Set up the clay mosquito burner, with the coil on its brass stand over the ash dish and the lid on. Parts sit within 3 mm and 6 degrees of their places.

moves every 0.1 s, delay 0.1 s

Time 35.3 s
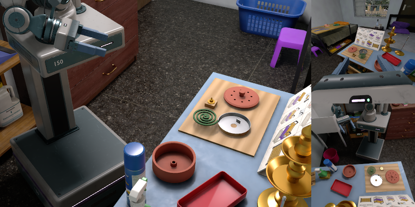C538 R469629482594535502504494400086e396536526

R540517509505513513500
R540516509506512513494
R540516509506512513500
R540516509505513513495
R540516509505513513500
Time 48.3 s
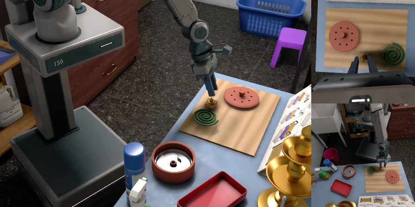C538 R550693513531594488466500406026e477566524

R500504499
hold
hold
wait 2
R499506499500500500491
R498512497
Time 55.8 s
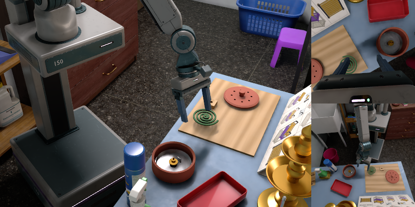C538 R533682473520594473420500440092e465562513

R523518538
R515523525500501500500
R506524512
R502518503
R500510501
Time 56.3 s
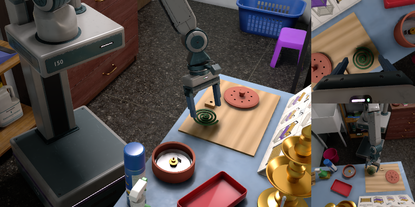C538 R541692487519594472419499442092e478567525

R500504500
hold
hold
hold
hold
R500505500500500500497
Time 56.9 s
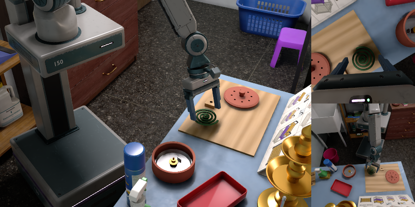C538 R541694487520594472419500441092e480569525

R499510500
R499512500
R500510500
R501506500
R500502500
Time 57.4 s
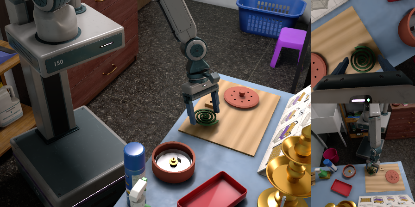C538 R541699487520594472419500442089e482572525

hold
R500500500500500500497
R500500500
R500500500500500500497
hold
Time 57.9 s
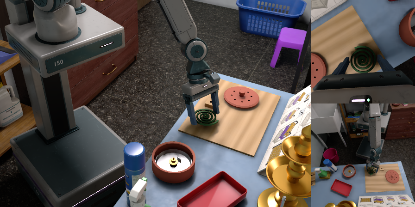C538 R541699487520594472419500442083e482572525

R500500500500500500497
hold
R500500500500500500497
hold
R500500500500500500497
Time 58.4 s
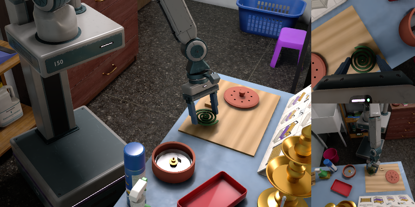C538 R541699487520594472419500441077e482572525

hold
R500499500500500500497
R500499500500500500497
hold
R499500500500500499497
hold
R500500500
R500499500
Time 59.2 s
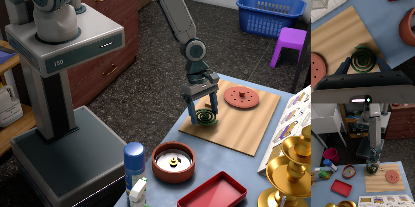C538 R541699487520594472419500441077e482572525

R500492500
R500483499
R499475497
R496471494
R489474483
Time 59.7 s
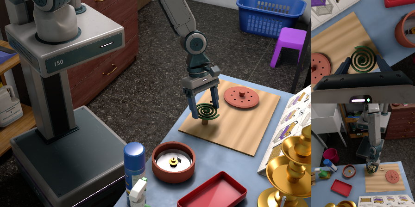C538 R541691487521594472419500442077e479568524

R482480471
R477487461
R475493457
R473497455e478502472
R473500455e478505473
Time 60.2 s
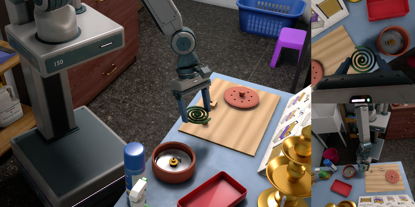C538 R530683469521594472419500441077e466563514

R473502456e477508472
R473504456500500501500e477511472
R475509458e481514473
R479515463
R485520474
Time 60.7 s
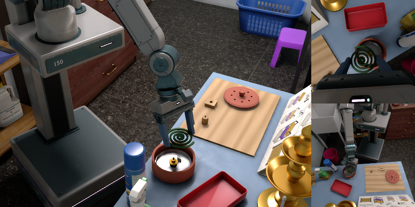C538 R517686446520594473419500441077e455567499

R492520487
R497515496
R499508499
R500504499
hold
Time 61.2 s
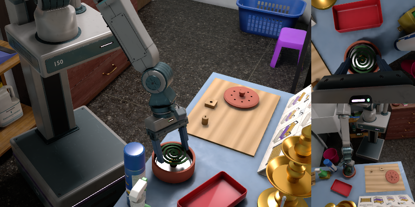C538 R514694441520594473419500441077e453574493

R500500500
hold
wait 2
R500501500
R500503500
R500504500
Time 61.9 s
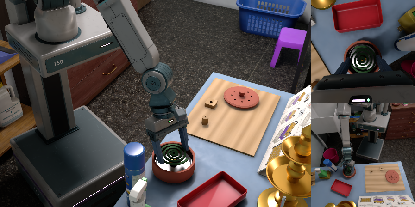C538 R514694440520594472419500441077e454574493

R500504500
R499504500
R499505500
R500505500
R501505500
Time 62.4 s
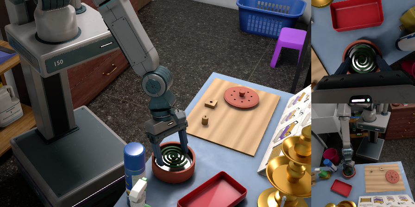C538 R514697440520594472419500441077e455576492

R500505500
R500504500
R500504500
R500504500
R500504501500500500503
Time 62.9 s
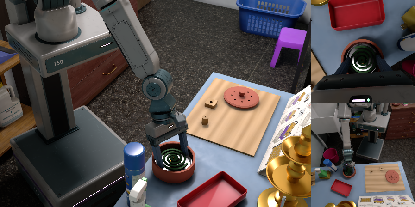C538 R514699440520594472419500441077e456578492

hold
hold
hold
R499500500
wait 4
R500491500
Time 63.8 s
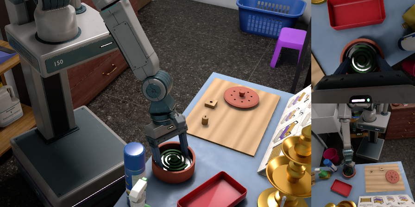C538 R514700441520594472419500441080e456578492

R500481500
R501471501
R503467503
R511469513500498500500
R520476526500496500494
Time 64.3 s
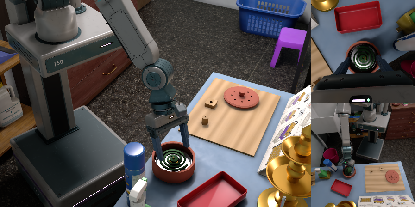C538 R514689441520594472419500441080e452572494

R529485536500493500500e514487520
R534492541500490500495
R535497543500488500500
R535499544500488500495
R535500544500488499500
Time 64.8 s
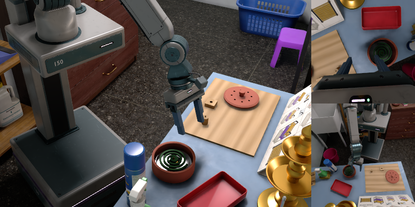C538 R529682459524594475428500430069e458565503

R535500544500488499495
R535500544500488500500
R536500544500488500494
R535500544500488500500
R535499544500488499495e519506514
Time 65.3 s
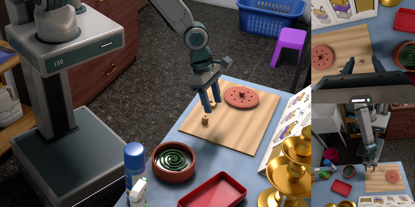C538 R547682483529594481445500416053e467567510

R535499544500488500500e519507514
R535500544500488500495e519510513
R535502543500487500500e519512512
R533505542500488499500
R532511540500491499500
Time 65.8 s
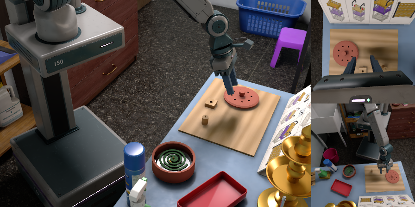C538 R565682506533594488466500406043e477571517

R527518535500494500500
R518522523500496500500
R509523511500498499497
R503517502500500499497
R500510500
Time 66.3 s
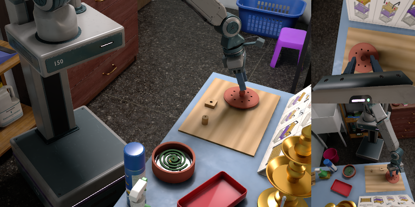C538 R577691522534594491476500403040e487581523

R500504500
R499502500
hold
hold
hold
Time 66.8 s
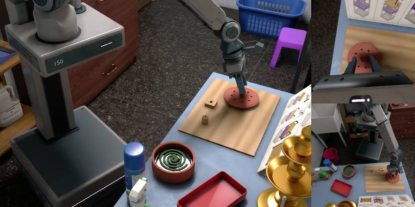C538 R577694522535593491476500403040e488583523

R499506500500500500491
R499512500
R499514500
R500511499
R500506500
hold
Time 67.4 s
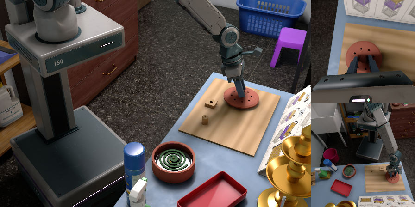C538 R577699522535593491476500403031e490586523

R500500500
R500500500500500500482
hold
hold
hold
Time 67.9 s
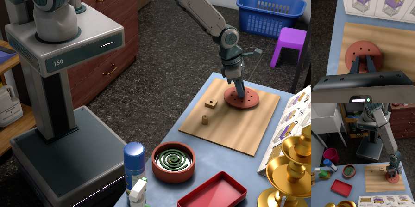C538 R577700522535593491475500403020e490586523

R500500500500500500492
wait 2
R500491500
R500480500
R500467500
R498460498
R493461492
R486469482500501500500
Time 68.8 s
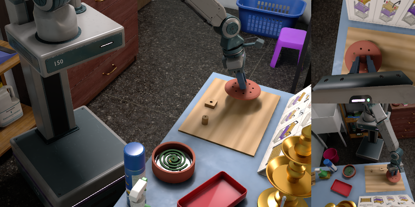C538 R577688522534593491476500403020e486580522

R476479470500504500500e479479490
R470487461500508500500
R466493457500511500500
R465496455500512500500
R465498456500511500500
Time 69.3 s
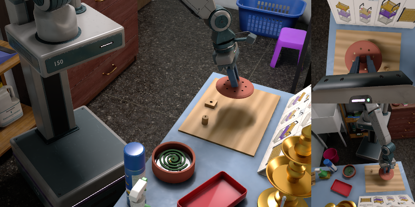C538 R564678505533593488466500406020e475569517

R465498456500511500500
R464500456500511500500
R465499456500511500500
R464499456500511500500
R465498456500511500500e483495490
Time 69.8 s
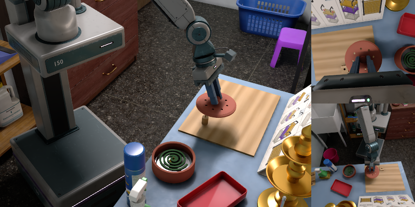C538 R546678482530594482447500415020e464565509

R465498456499511500500e484497490
R465498457499511500500e483499488
R464500457500511500500e482501486
R465501457500511500500e483503485
R466507458500509500500e485507483
